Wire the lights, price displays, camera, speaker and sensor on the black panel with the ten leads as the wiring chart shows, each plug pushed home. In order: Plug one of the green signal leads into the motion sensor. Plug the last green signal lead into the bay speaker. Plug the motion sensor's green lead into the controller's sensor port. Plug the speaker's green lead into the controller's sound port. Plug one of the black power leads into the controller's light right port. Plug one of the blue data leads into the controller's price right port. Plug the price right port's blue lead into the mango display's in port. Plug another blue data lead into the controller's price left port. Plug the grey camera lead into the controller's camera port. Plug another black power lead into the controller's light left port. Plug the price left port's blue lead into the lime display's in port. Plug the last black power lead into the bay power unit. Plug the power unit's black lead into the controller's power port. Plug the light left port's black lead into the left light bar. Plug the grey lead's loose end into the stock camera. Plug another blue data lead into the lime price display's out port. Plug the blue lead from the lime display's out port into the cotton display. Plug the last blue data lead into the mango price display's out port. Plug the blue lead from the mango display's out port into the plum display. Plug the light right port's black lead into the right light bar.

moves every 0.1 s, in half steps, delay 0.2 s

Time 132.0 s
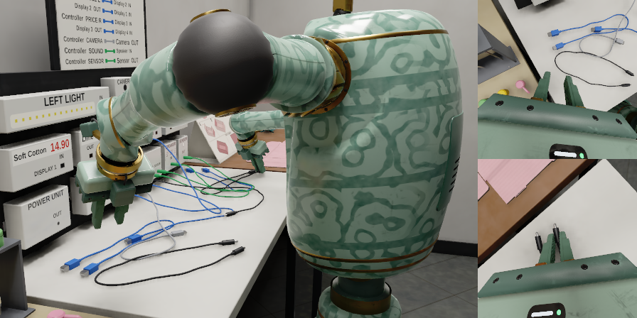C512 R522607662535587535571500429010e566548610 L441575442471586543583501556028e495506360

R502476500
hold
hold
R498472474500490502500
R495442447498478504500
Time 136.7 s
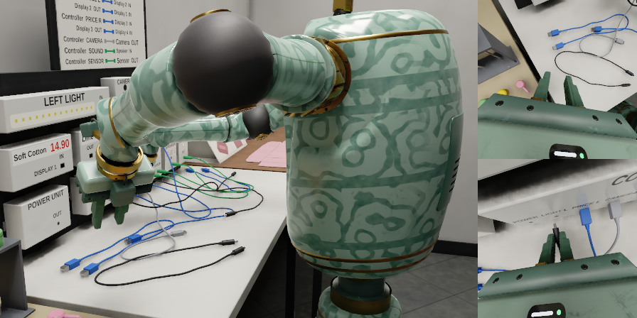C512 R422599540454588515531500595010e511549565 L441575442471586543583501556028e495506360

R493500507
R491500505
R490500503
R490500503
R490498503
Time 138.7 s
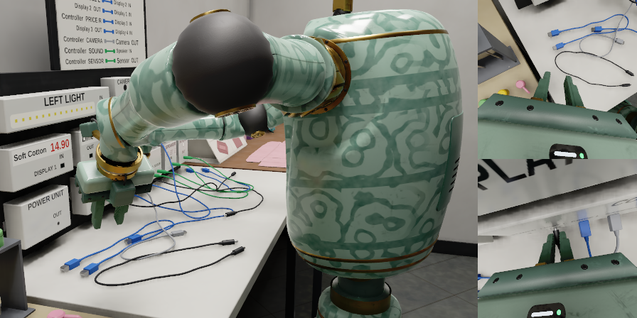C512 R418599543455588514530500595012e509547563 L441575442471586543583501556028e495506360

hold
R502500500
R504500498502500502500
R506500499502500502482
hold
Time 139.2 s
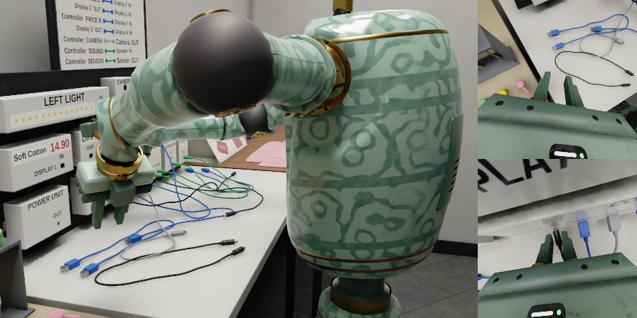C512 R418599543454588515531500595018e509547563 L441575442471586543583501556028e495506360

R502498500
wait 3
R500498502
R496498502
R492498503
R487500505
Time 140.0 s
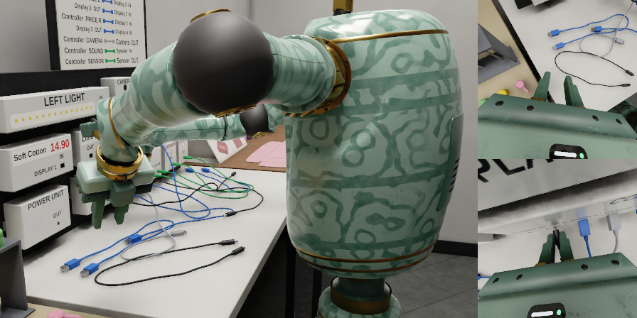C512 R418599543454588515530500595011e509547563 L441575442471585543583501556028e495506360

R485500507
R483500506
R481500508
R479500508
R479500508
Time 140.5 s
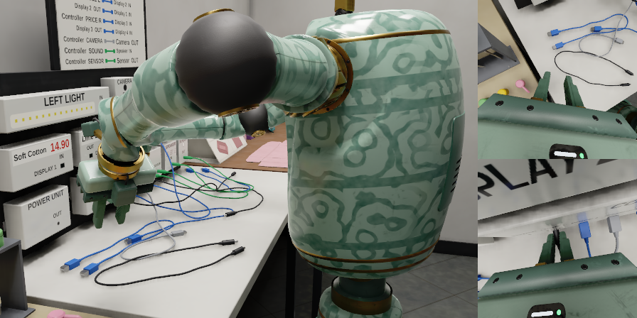C512 R417599543454588514530500595011e508546562 L441575442470585543583501556028e495506360

R475500510
R496502502500500500500
R496502504502500504500
hold
hold
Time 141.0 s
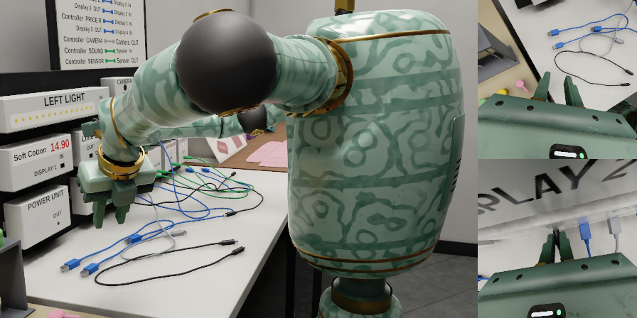C512 R417599543456589514530500595011e508545560 L441575442471585543583501556028e495506360

hold
hold
R498502502500500500500
hold
hold
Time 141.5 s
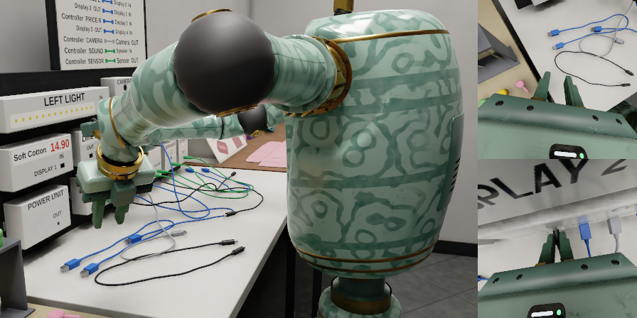C512 R417599543455588514530500595011e508546561 L441575442471585543583501556028e495506360

hold
R500500500
hold
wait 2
R500500500500500500517
hold
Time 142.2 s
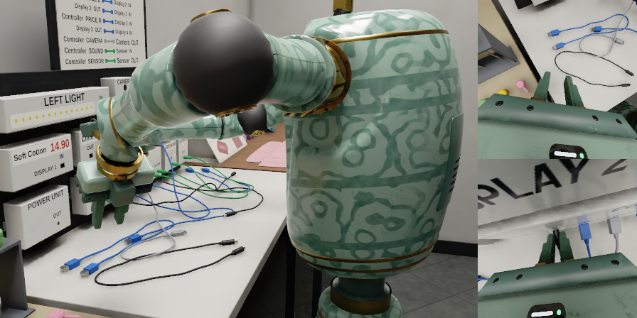C512 R417599543455588515530500595011e508546561 L441575442471585543583501556028e495506360

hold
R506482499500500504500
R514460497499500506500
R525446492500492504500
R530446483500478500500
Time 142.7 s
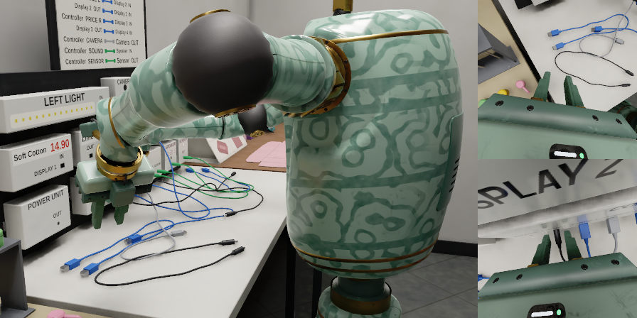C512 R418595543453587514530500595028e509546564 L441575442471585543583501555028e495506360

R531452473502470500500
R529464465502466500500
R530476457502464498500
R530486455500462498500
R528494456500462498500
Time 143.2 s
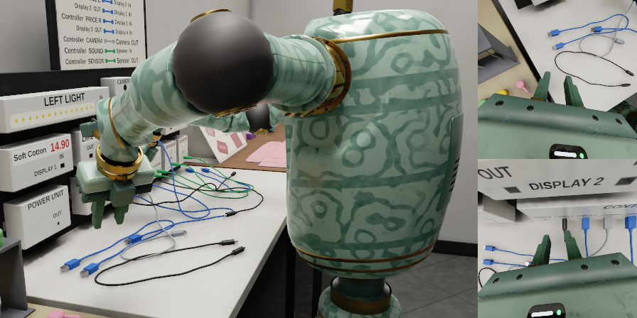C512 R425584535450587502504500600028e512546572 L441575442471585543583501556028e495506360

R526498456500464500500
R526504454500464500500
R526510458500462500500
R524516460500462498500
R522522464500464500500
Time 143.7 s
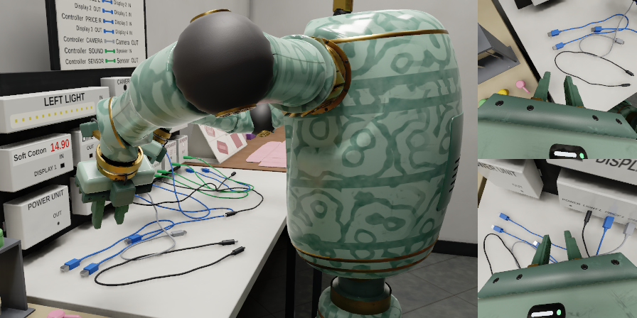C512 R431584524452587487474500597028e514548573 L441575442471586543583501556028e495506360

R520526464500464500500
R519532468500462500500
R515536469500462500500
R513542473500464500500
R510546475500466500500
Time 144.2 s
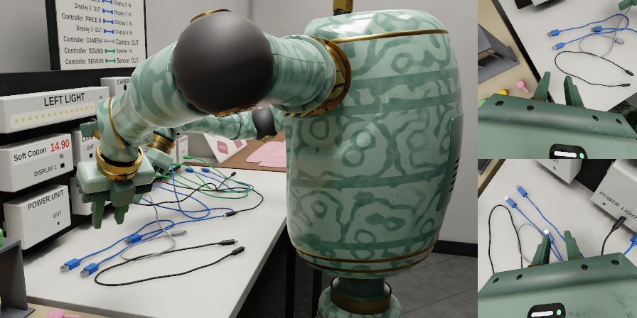C512 R436591515459587471443500582028e516551573 L441575442471586543583501556028e495506360

R506546480500468500500
R504544484500472500500
R501540488500478500500
R501526492502486500500
hold
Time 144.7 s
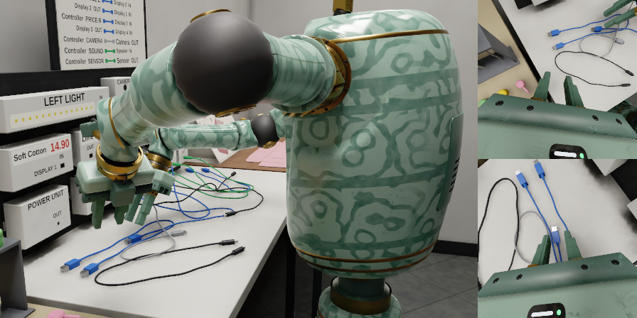C512 R438603510469586460422501562028e516555569 L441575442471586543583501556028e495506360

hold
hold
hold
R500502500500500500494
R502504500500502500500
R506506501498506502500
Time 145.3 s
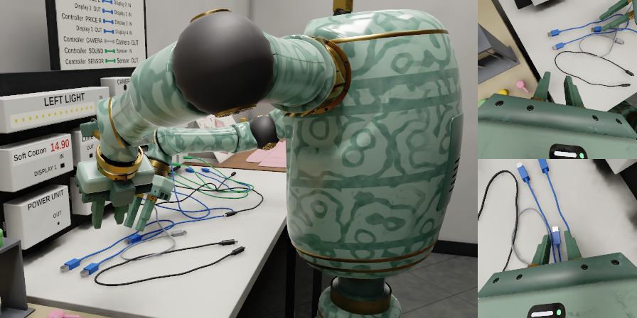C512 R438605509471587460419500559028e516556567 L441575442471586543583501556028e495506360

R508508501498508502500
R506510501500508500500
R504508498
R502510498
R500510500
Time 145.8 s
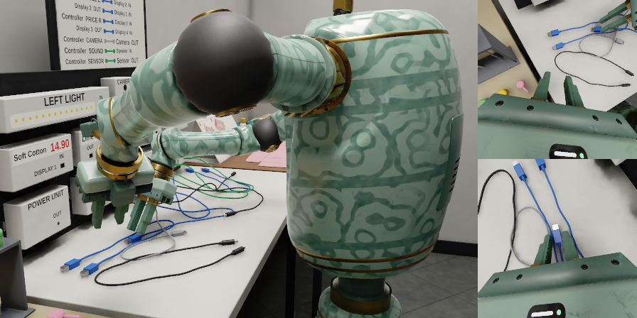C512 R439607509468586461422500563022e518558567 L441575442471586543583501556028e495506360

R500510500
R502508500
R502508500
hold
hold
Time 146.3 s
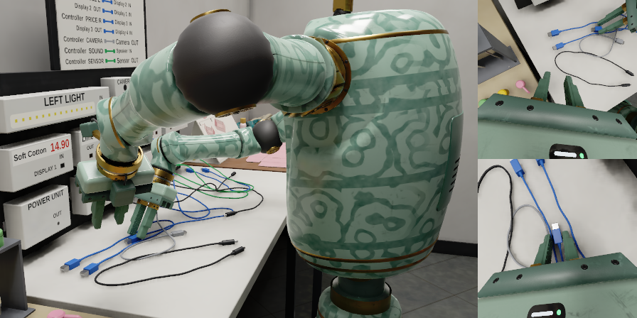C512 R439610509469587461422500563022e518559567 L441575442471586543583501556028e495506360

R500500500500500502478
hold
R500500500500500500500
hold
R500498500
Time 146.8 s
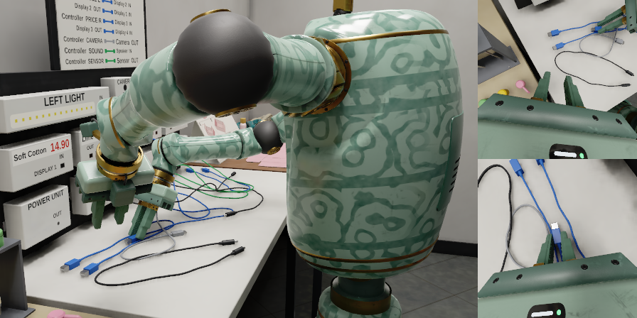C512 R439611509468586461423500563015e519559567 L441575442471586543583501556028e495506360

R500494500
R502490500
R502488500
R502488500
R500486500
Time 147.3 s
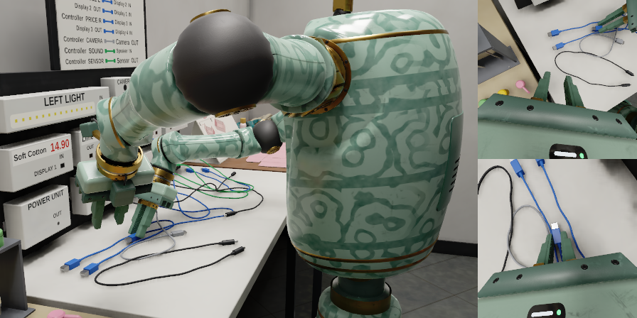C512 R439609509468586461423500563015e518559567 L441575442471586543583501556028e495506360

R500486500
R500488500
R502488500
R502488500
R500488500
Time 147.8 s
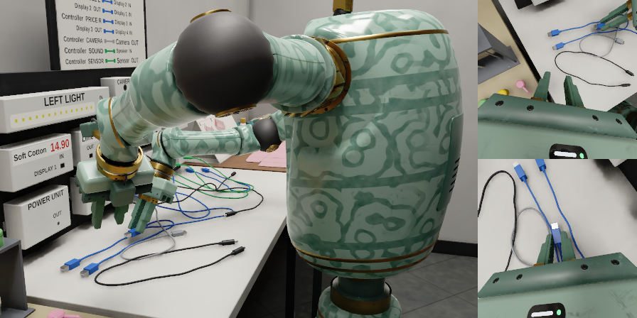C512 R439606509468586461422500563015e518558568 L441575442471586543583501556028e495506360

R500488500
R500486500
R502486500
R502488500
R502488500
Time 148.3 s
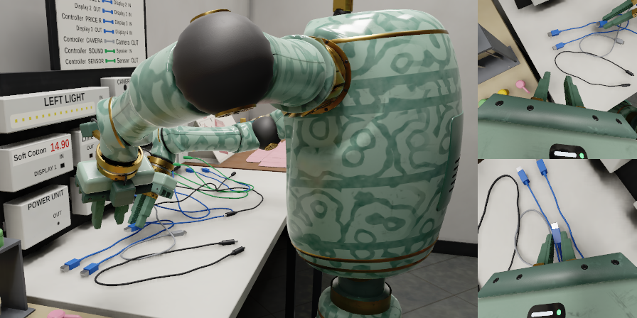C512 R439603509468586461422500563015e517557568 L441575442471586543583501556028e495506360

R500488500
R500488500
hold
hold
hold
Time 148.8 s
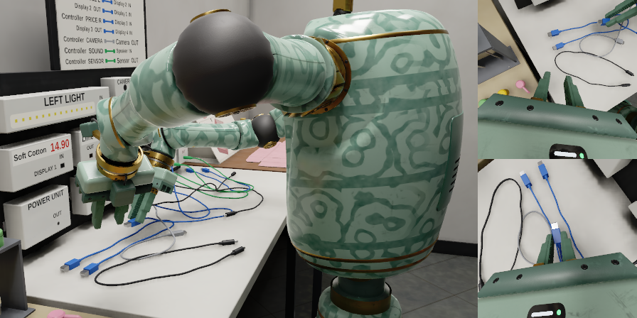C512 R439600509468586461422500563015e517555569 L441575442471586543583501556028e495506360

R501464508500508500500
R500426516500516500500
R500404524500526500500
R499404532500534498500
R498416538500536498500
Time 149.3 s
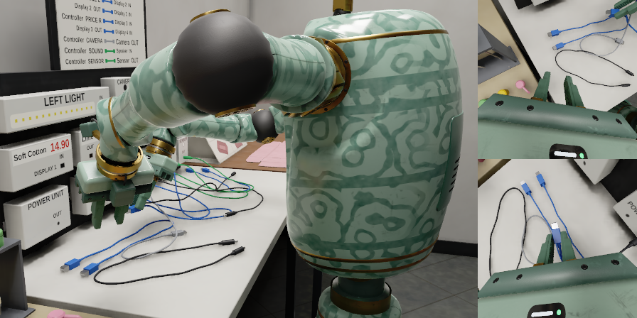C512 R439590511465586464428500569015e516553572 L441575442471585543583501555028e495506360

R500428540500538500500
R500442540500538500500
R498450542500538500500
R496460542500538498500
R496466542498538498500
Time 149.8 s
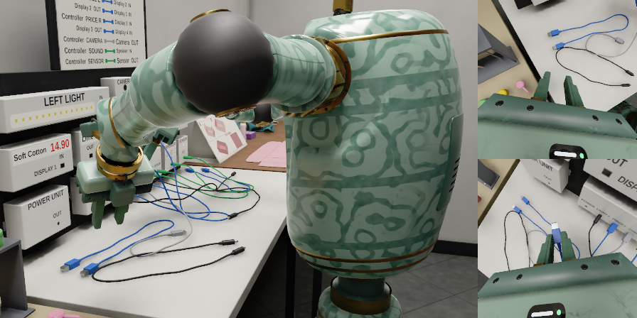C512 R439569523455587479458500591015e514540580 L441575442471585543583501556028e495506360

R496472542500538500500
R494478546500538500500
R491484547500540500500
R489488547500540500500
R487492547500538500500
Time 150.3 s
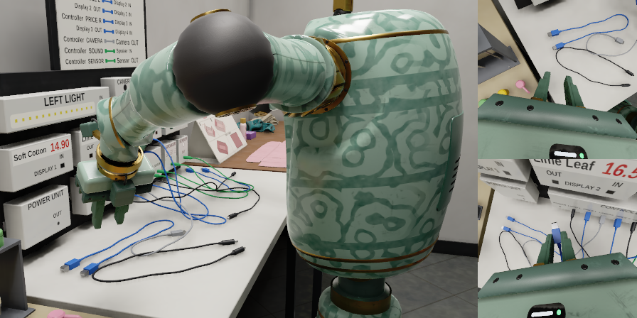C512 R437563533451587494489500599015e514535583 L441575442471586543583501556028e495506360

R485498549500536500500
R479504550500536500500
R475510548500532500500
R472516544500520500500
R471518535500510500500
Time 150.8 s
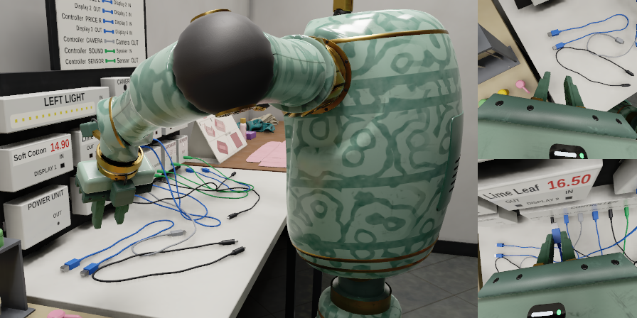C512 R433563546453587512524500597015e513531584 L441575442471586543583501556028e495506360

R482512522
hold
hold
hold
R500500500
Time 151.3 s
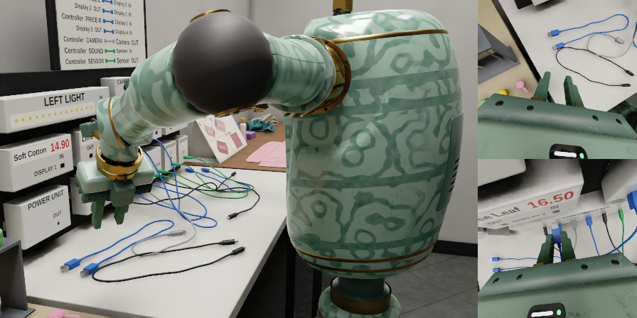C512 R428566553454588515531500595015e512532582 L441575442471586543583501556028e495506360

hold
R500498502
R498498504
R495498508
R493498509
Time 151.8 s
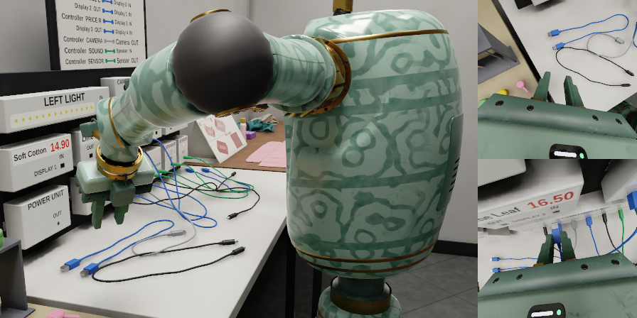C512 R428566553454588515531500595015e512532582 L441575442471586543583501556028e495506360

R493496509
R491496507
R491498507500502500500
R491498505
R492498503
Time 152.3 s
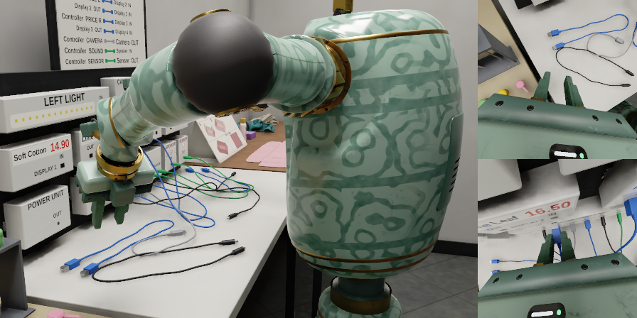C512 R426566555454588515531500595015e512531582 L441575442471586543583501556028e495506360

R490498503
R490500503
R490500503
R490500503
R487500505
